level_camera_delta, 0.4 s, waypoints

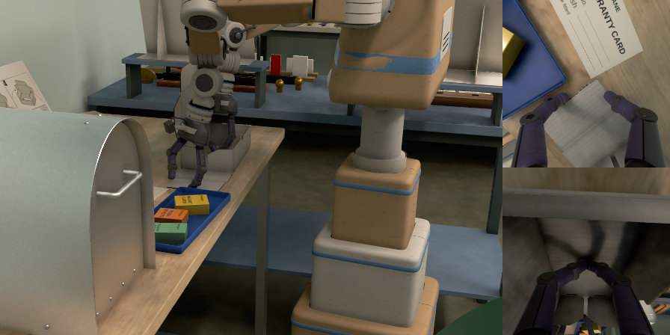R -81 563 1738, -6 96 -28, 98 1 -19, 0, tips 0 -6 144, 0 5 145. L -152 560 1501, -25 96 -10, -69 -11 72, 55, tips 0 36 146, 0 -36 147. Base. Camera 580, 1 33 94, 100 -2 0

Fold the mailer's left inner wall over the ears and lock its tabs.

R503511501500500499500t500514494i500477489 L500499513500500500499t500500500i500500500 B500500500
